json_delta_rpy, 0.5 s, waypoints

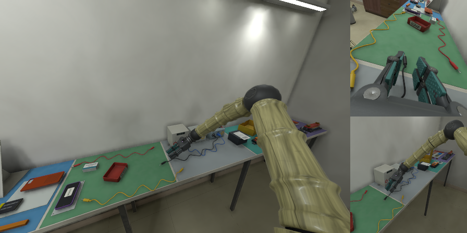R 785 -119 61, -16 85 -50, 98 18 -1, 31. Camera 141 -18 638, 90 -18 -40, -20 -98 0

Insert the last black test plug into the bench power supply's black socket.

{"arm": {"position": {"x": -12.2, "y": 41.3, "z": -9.7}, "rotation": {"roll": 3.1, "pitch": -0.5, "yaw": 8.5}}}
